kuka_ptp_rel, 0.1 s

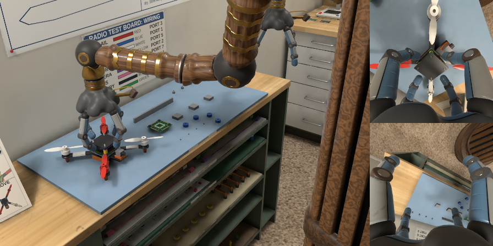R joints 71 46 -89 105 47 -101 -60, 602 -354 1061, 0 0 -100, 0 100 0, 195, tips 0 -110 179, 109 0 179, 0 109 179, -109 0 179. L joints -43 30 82 92 -29 -95 -18, 604 371 941, 0 0 -100, -92 -40 0, 82, tips 0 50 179, 51 0 179, 0 -51 179, -50 0 179. Torso joints 631. Base. Camera -449 736 1598, 73 -47 -49, -55 -83 -3

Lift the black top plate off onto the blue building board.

L: GRIP(75.5)
L: SET_thumb({thumb_x 0.0, thumb_y -4.0, thumb_z 0.0})
L: SET_index({index_x -4.1, index_y 0.0, index_z 0.0})
L: SET_middle({middle_x 0.0, middle_y 4.1, middle_z 0.0})
L: SET_ring({ring_x 4.1, ring_y 0.0, ring_z 0.0})
